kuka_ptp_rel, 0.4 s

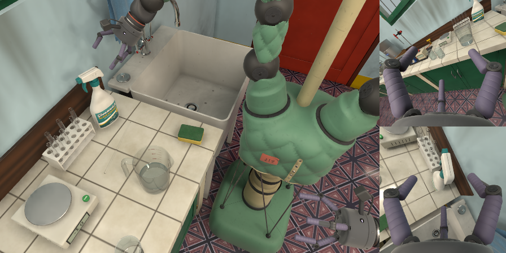R joints 79 -17 9 119 63 26 36, 214 -660 303, 52 -47 -71, 1 -83 55, 102. L joints 15 18 28 108 76 70 21, 466 36 245, 18 -98 -7, -98 -17 -5, 102. Torso joints 250. Camera 776 -122 865, -57 -24 -78, -40 92 1

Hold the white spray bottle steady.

R: PTP_REL {A1 -4.46, A2 12.23, A3 -0.38, A4 -6.98, A5 -7.35, A6 -6.85, A7 9.92}
L: PTP_REL {A1 0.08, A2 -0.04, A3 0.00, A4 0.03, A5 -0.05, A6 0.06, A7 -0.02}
